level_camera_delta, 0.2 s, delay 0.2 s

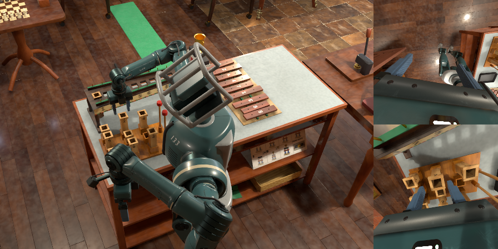R -286 1377 1448, 0 100 1, 92 0 39, 56. L -164 1066 714, 0 100 0, -9 0 100, 110. Base. Camera 1577, 2 71 70, 100 -2 0

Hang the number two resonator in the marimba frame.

R502514499499500500500 L500500500 B500500500
